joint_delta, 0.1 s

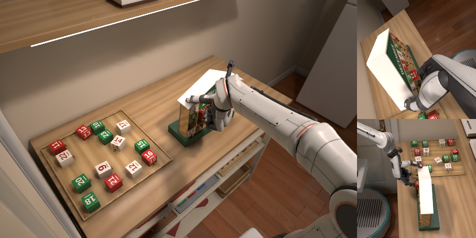R joints 15 -11 119 -25 50 123, 592 -160 216, 81 15 -56, -35 -64 -68, 65, tips 23 7 177, 19 124 177, 9 62 105, -14 57 94, -30 56 85. Torso joints 448. Base. Camera 89 345 852, 55 -44 -71, -58 -81 6

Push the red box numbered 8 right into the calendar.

R538490547635370400482t498519500i503490501m500500500r500500500l500500500
